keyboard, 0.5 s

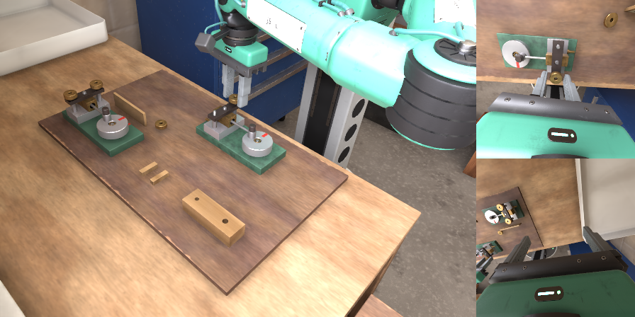R -411 234 842, 0 100 0, -68 0 73, 110. L 16 421 657, 0 100 0, -66 0 75, 34. Camera 518, 3 67 74, 100 -5 0

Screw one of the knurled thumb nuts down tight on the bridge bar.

L> a1 i1 q48
